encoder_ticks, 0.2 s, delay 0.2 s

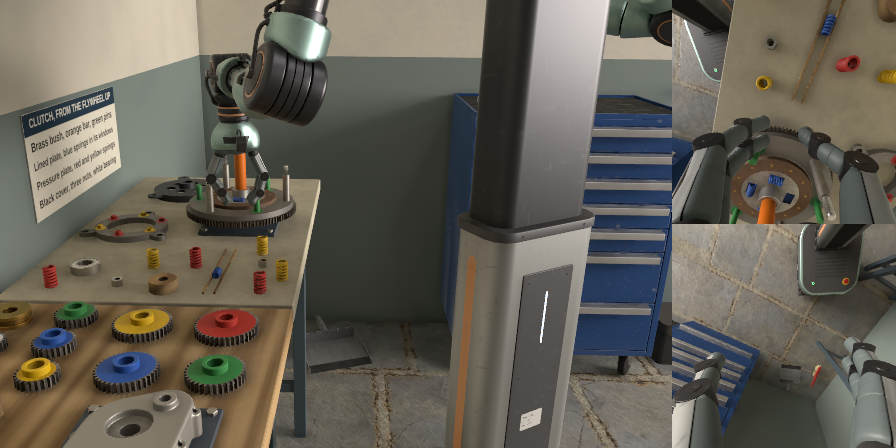R joints -23 51 132 46 -96 -58, 301 -339 227, 0 0 -100, 0 100 0, 126, tips 0 -75 146, 12 74 147, -12 74 147. L joints -17 21 111 22 -93 -96, 324 319 105, -1 -2 -100, 23 97 -2, 30, tips 0 24 145, 12 -23 147, -12 -23 147. Torso joints 917. Base. Camera -804 709 455, 83 -45 -32, -47 -88 1
1791,2624,3555,2568,951,1384,126,0,-75,146,12,74,147,-12,74,147,1855,2292,3312,2294,986,957,30,0,24,145,12,-23,147,-12,-23,147,917,0,0,2048

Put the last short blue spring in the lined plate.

1791,2623,3555,2568,951,1384,126,0,-75,146,12,74,147,-12,74,147,1704,2429,3314,2395,1166,1328,31,0,25,145,12,-24,147,-12,-23,147,917,0,0,2048
